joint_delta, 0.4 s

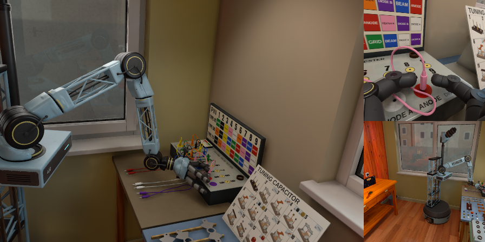R joints -38 61 -12 113 40 -71 94, 822 221 869, 98 -13 -12, -13 -99 1, 24, tips 0 -26 157, 30 125 157, 0 22 160, -30 124 157. Torso joints 501. Base. Camera 609 -1118 1631, 4 93 -35, 100 -2 8

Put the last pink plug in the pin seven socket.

R560425485553236631542499t500501501i500500500m500501499r500499501 B500500500
